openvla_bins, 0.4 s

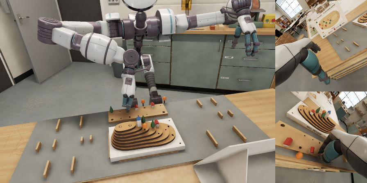R -51 80 982, -12 85 52, -10 51 -85, 2, tips 21 43 153, 23 76 156, 9 54 83. L 562 -232 1015, 6 86 51, -15 -50 85, 119, tips 21 14 152, 30 -130 154, 6 -130 154. Base. Camera 1393, -6 -86 -51

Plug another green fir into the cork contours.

132 105 104 128 131 130 1 128 125 129 127 130 129 128 129 126 128 128 128 128 128 128 255 128 128 128 128 128 128 128 128 128 128 128 128
